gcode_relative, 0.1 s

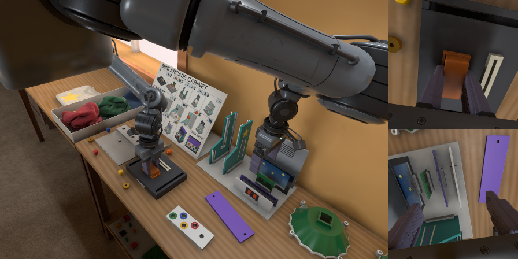R 451 -312 192, -2 0 -100, -100 1 2, 94. L 242 13 50, 0 -1 -100, 100 0 0, 29. Base. Camera -122 -534 728, 58 55 -60, 71 -70 6

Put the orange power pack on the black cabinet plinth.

T2 G91 G1 X0.0 Y0.0 Z0.0 A0.0 B0.0 C0.0 S43.8
